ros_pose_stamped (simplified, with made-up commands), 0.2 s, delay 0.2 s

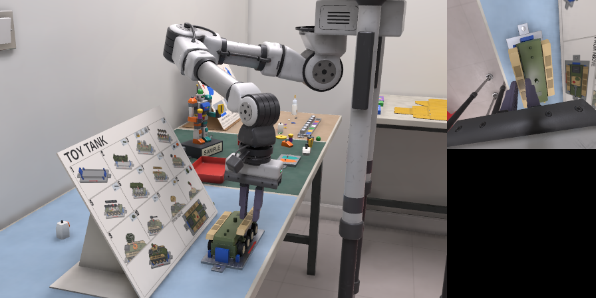R 298 406 82, 7 1 -100, 100 4 7, 16. Base. Camera 5 1373 520, 33 -90 -28, -94 -34 1
pose: {position: {x: 0.2978, y: 0.4064, z: 0.0820}, orientation: {x: 0.694, y: 0.719, z: 0.025, w: 0.022}}
gripper: {position: 0.0164}
base: {forward: 0.0000, left: 0.0000, turn_left: 0.000}

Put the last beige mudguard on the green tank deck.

pose: {position: {x: 0.2975, y: 0.4073, z: 0.0722}, orientation: {x: 0.693, y: 0.718, z: 0.051, w: 0.045}}
gripper: {position: 0.0135}
